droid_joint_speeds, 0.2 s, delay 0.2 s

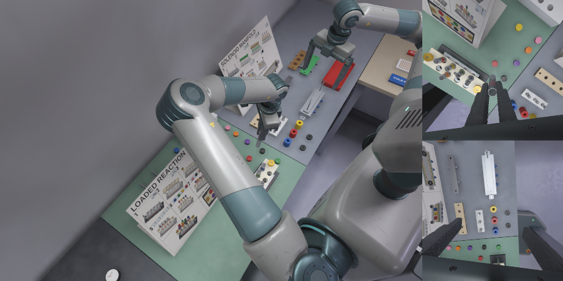R joints 101 81 -82 129 -77 103 -36, 404 -433 323, 0 0 -100, -100 8 0, 128. L joints 111 -4 -110 108 -76 64 -22, 429 -130 216, 1 0 -100, 80 -61 1, 16. Torso joints 810. Base. Camera 153 405 1095, 38 -37 -85, -71 -70 -1

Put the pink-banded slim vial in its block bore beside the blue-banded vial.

[0.00, 0.00, 0.00, -0.01, 0.00, 0.00, 0.00, 0.00, 0.02, -0.04, 0.05, 0.38, -0.17, -0.06, 0.18, 1.00, 0.000, 0.000, 0.000, 0.00]
